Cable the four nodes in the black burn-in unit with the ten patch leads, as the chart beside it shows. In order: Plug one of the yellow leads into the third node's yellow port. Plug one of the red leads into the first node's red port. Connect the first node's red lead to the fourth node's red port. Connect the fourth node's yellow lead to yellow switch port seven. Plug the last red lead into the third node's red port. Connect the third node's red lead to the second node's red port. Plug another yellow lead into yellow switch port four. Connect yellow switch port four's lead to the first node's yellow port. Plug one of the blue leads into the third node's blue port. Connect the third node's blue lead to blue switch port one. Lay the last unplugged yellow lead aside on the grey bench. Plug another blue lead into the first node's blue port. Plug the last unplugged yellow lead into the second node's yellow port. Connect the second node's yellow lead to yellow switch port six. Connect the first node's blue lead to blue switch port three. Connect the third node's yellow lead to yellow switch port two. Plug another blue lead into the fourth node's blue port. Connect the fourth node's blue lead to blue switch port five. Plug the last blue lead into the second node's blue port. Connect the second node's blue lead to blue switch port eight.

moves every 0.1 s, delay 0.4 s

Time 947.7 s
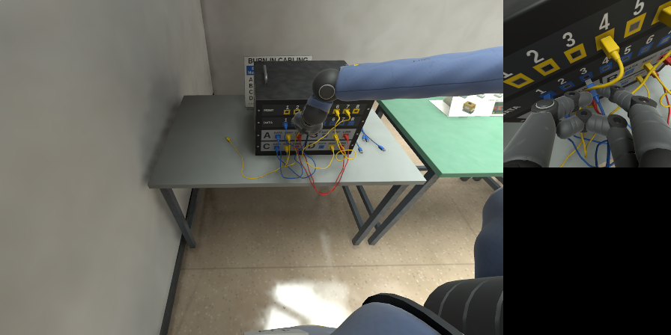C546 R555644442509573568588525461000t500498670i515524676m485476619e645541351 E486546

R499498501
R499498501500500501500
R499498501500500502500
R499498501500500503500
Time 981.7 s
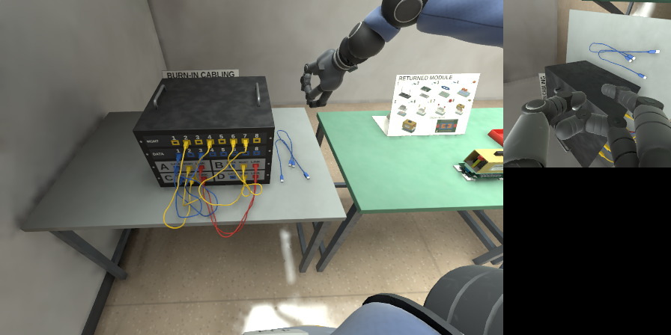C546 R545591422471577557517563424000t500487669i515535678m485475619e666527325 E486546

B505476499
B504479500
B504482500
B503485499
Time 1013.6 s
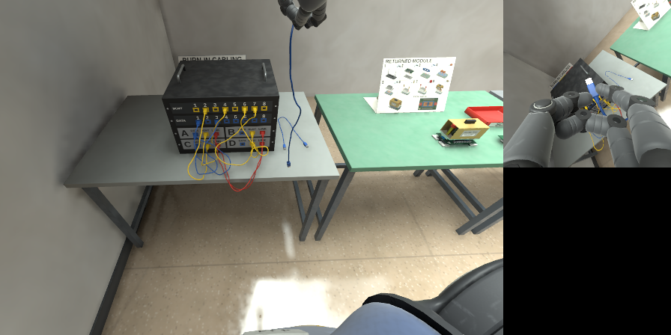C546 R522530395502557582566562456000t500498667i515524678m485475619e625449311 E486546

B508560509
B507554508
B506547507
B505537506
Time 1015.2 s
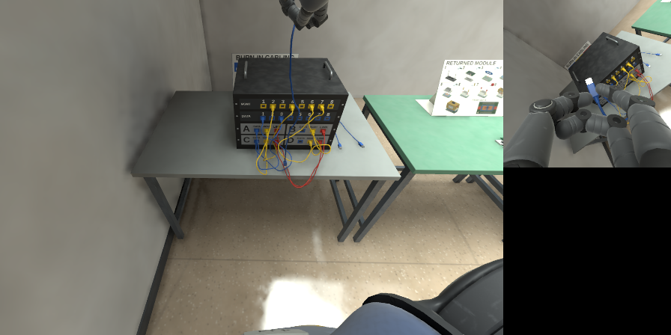C546 R523530395502557582566562456000t500498667i515524678m485475619e622450311 E486546

hold
hold
hold
hold
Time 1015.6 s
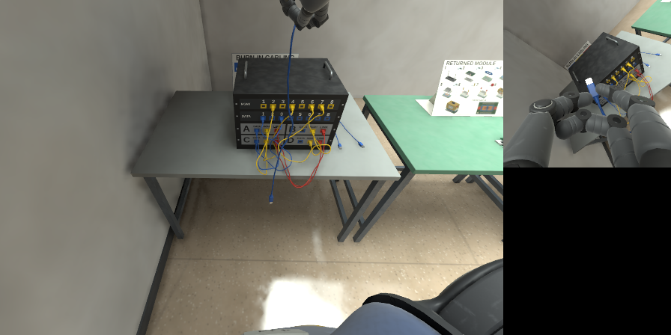C546 R523530395501557582565562456000t500498667i515524678m485475619e622450311 E486546

hold
hold
hold
hold
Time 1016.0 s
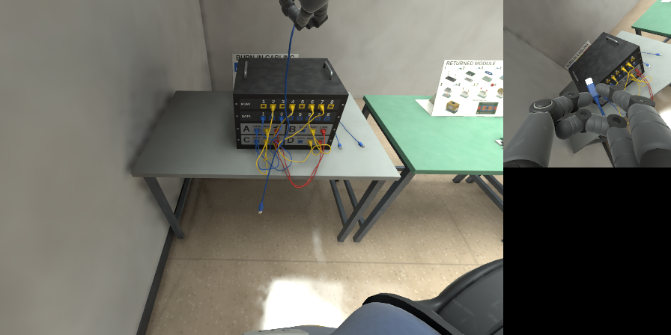C546 R523530395502557582566562456000t500498667i515524678m485475619e622450311 E486546

hold
hold
hold
hold
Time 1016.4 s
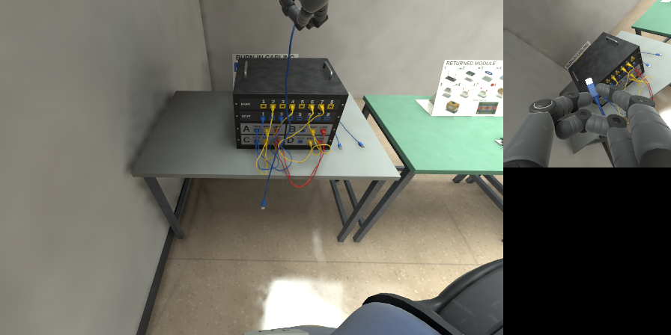C546 R523530395502557582566562456000t500498667i515524678m485475619e622450311 E486546

hold
hold
hold
hold
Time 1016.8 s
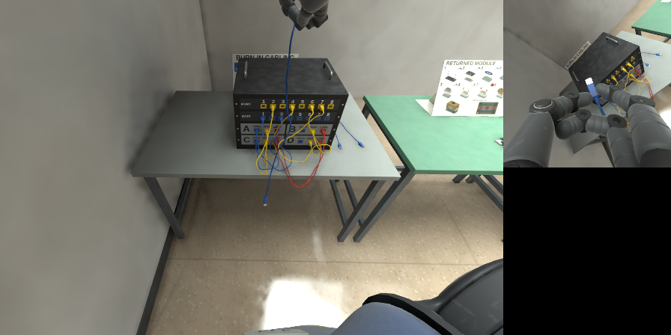C546 R523530395502557582566562456000t500498667i515524678m485475619e622450311 E486546

hold
hold
hold
hold
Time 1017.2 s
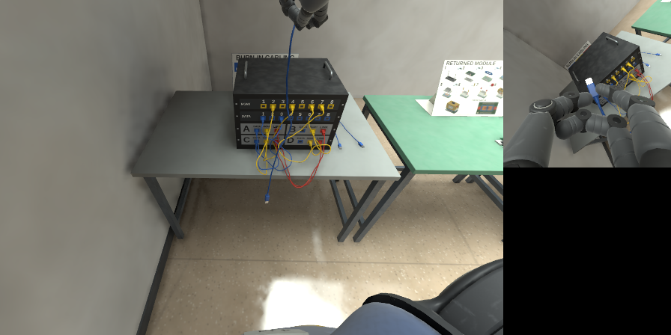C546 R523530395502557582566562456000t500498667i515524678m485475619e622450311 E486546

hold
hold
hold
hold
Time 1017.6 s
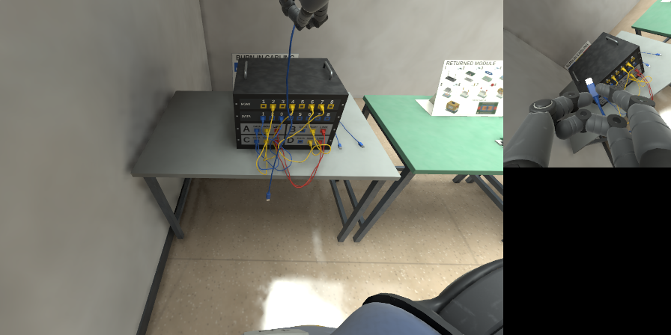C546 R523530395502557582566562456000t500498667i515524678m485475619e622450311 E486546

hold
hold
hold
hold
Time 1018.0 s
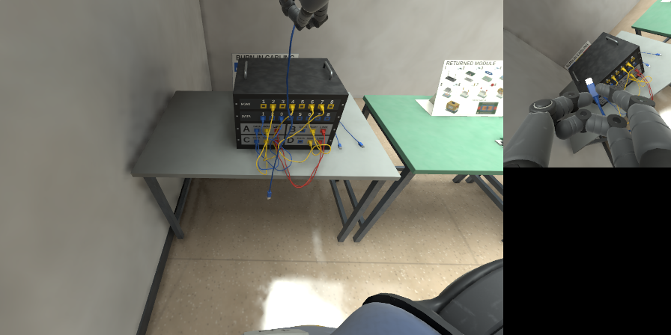C546 R523530395502557582566562456000t500498667i515524678m485475619e622450311 E486546

hold
hold
hold
hold
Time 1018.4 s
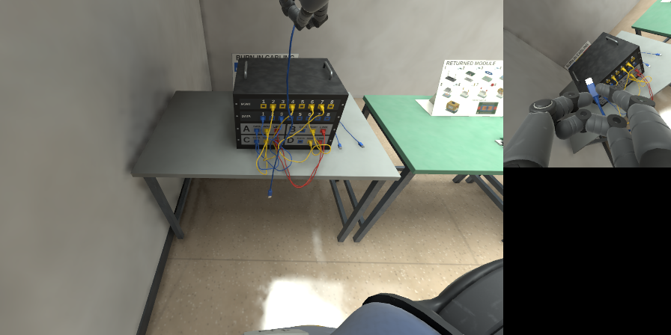C546 R523530395502557582566562456000t500498667i515524678m485475619e622450311 E486546

hold
hold
hold
R500503499499500500500
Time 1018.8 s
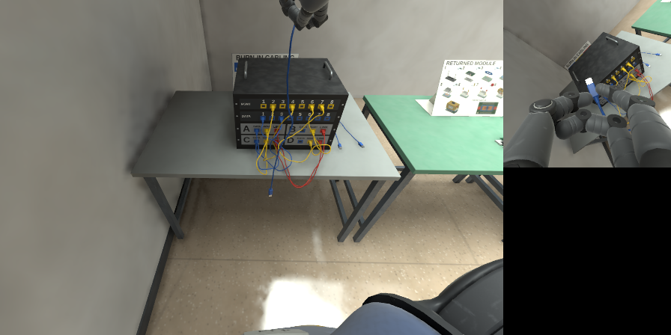C546 R523530395502557582566562456000t500498667i515524678m485475619e622450311 E486546

R502508499498500500500
R505515500
R506519500
R507522500e508512509
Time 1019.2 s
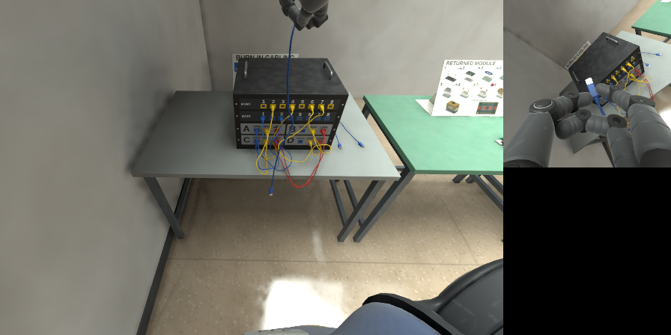C546 R523530395502557582566562456000t500498667i515524678m485475619e622450311 E486546

R507523500e509513510
R508525501498500501500e512517511
R508528501496500502500e515520511
R510534501494500502500
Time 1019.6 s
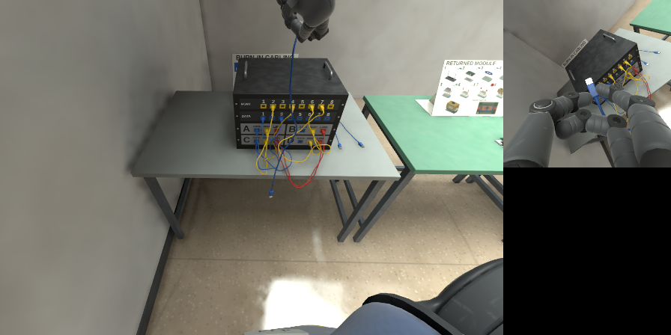C546 R525537396501558581565561455000t500498667i515524678m485475619e624453314 E486546

R512538502494500501500
R514543503495500501500
R515545503495500501500e520533516
R515548503495500501500e521534514
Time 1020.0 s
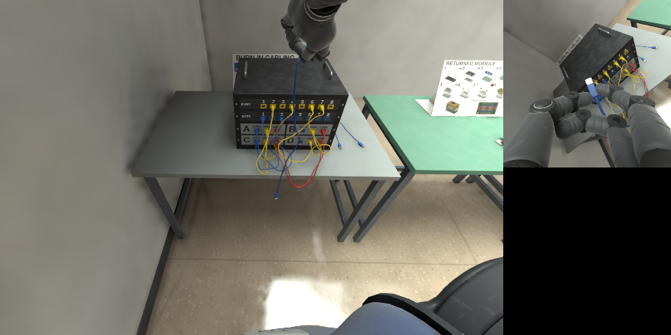C546 R529550397501561579564560453000t500498667i515524678m485475619e627458318 E486546

R514547502495499500500e522536513
R515548502495498499500e523539513
R515548502495498499500e523539512
R515548503496498499500e522539510
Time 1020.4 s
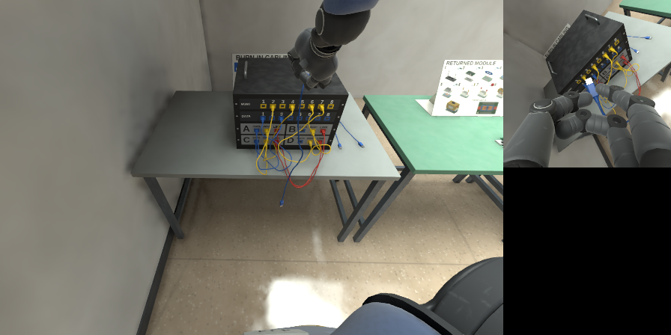C546 R535569399500567574563557448000t500498667i515524678m485475619e633470325 E486546

R514549503496497498500e521540509
R513548502496497497500e519539509
R512548502496496497500e517538507
R511548502497496497500e517538506
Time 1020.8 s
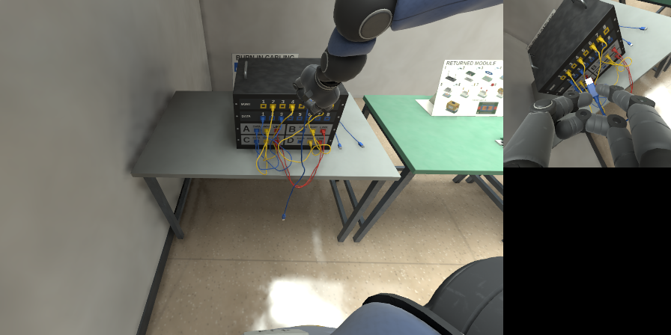C546 R542591400499573569565553445000t500498667i515524678m485475619e640483331 E486546

R512549502497496496500e515538507
R511549503497495495500e512536507
R510549505497494495500e510533506
R508546507497494494500
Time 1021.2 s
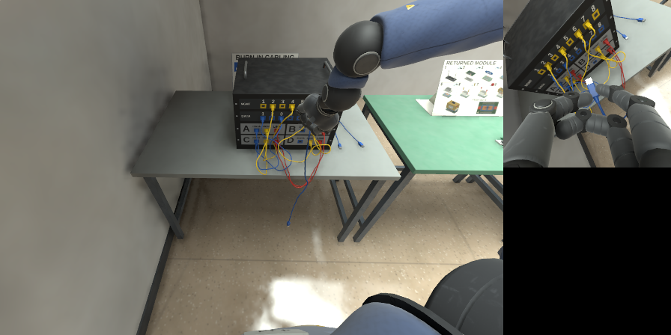C546 R548612402499577564570547446000t500498667i515524678m485475619e645497336 E486546

R507541509498493493500
R506538510498493493500e507536507
R505534511498493493500e511545505
R505533513499494494500e512549503
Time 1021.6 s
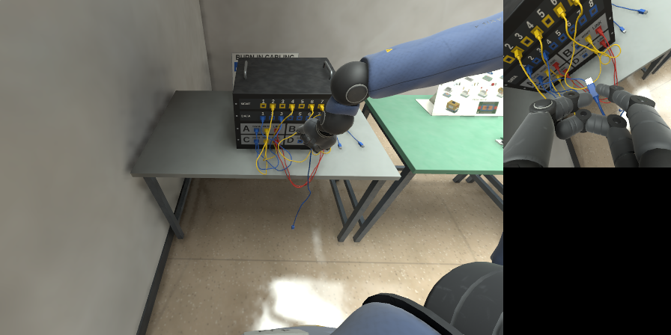C546 R553634404500580561577539449000t500498667i515524678m485475619e647510340 E486546

R504531515500496496500e513550500
R503529515500498498500e512547498
R502524515501498498500e511541495
R501519513e509535496
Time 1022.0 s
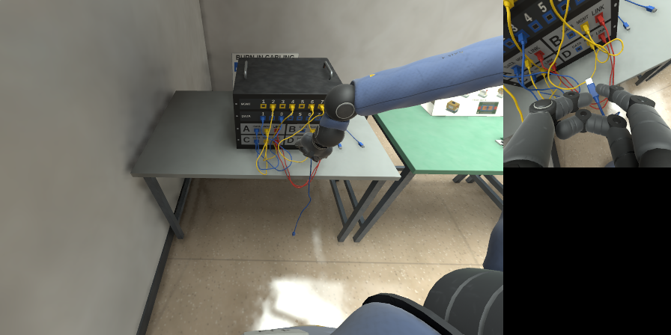C546 R555651409503581558585528456000t500498667i515524678m485475619e648524345 E486546

R500513510e507524496
R500509510e504513498
R499506510
R499506510
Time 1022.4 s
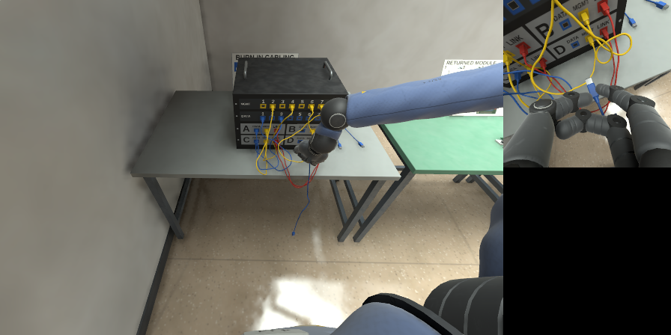C546 R557664416504582558588524459000t500498667i515524678m485475619e650542347 E486546

R499505510
R499503508
R499501505500500500500
hold
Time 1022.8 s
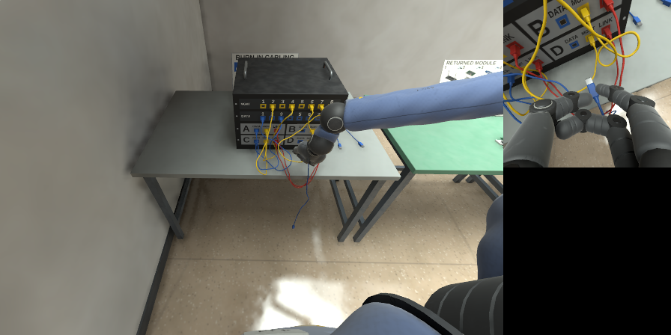C546 R557668421504581558588525460000t500498667i515524678m485475619e650548347 E486546

hold
hold
hold
hold
